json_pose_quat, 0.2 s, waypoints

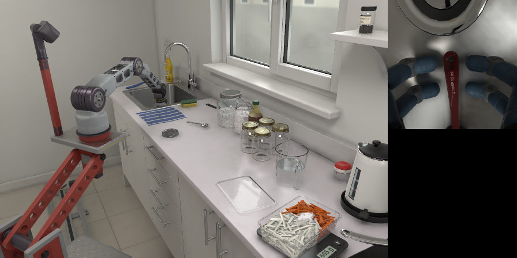R 992 123 739, 7 1 -100, 17 -98 0, 31, tips 19 -24 131, 18 23 131, -18 23 130, -18 -24 130. Base. Camera -851 -1296 1638, 78 49 -39, 51 -86 -5
{"arm": {"position": [0.992, 0.123, 0.739], "rotation": [0.003, -0.996, -0.087, -0.036], "gripper": 0.031, "thumb": [0.019, -0.024, 0.131], "index": [0.018, 0.023, 0.131], "middle": [-0.018, 0.023, 0.130], "ring": [-0.018, -0.024, 0.130]}, "base": [0.000, 0.000, 0.000]}

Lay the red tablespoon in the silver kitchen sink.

{"arm": {"position": [0.992, 0.123, 0.746], "middle": [-0.018, 0.025, 0.130], "ring": [-0.018, -0.025, 0.130]}}
